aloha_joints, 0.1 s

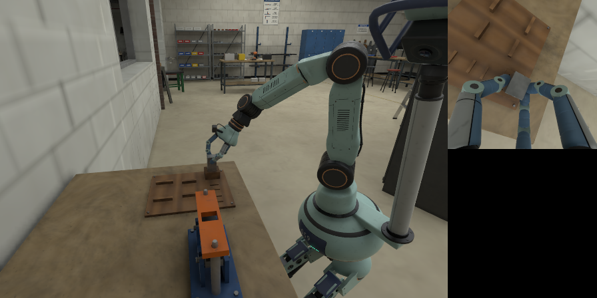R joints 53 -8 127 58 36 11, 344 -283 91, 58 -15 -80, -25 -97 0, 20, tips 0 -31 147, 7 10 141, -7 9 142. Torso joints 108. Base. Camera 656 515 516, -38 -83 -41, -91 42 0
[0.928, -0.144, 2.213, 1.017, 0.628, 0.191, 0.14, 0.000, -0.031, 0.147, 0.007, 0.010, 0.141, -0.007, 0.009, 0.142, 0.108, 0.000, 0.000, 0.000]

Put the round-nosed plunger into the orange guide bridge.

[0.930, -0.145, 2.213, 1.016, 0.628, 0.191, 0.03, 0.000, -0.007, 0.138, 0.002, -0.003, 0.137, -0.002, -0.003, 0.136, 0.108, 0.000, 0.000, 0.000]
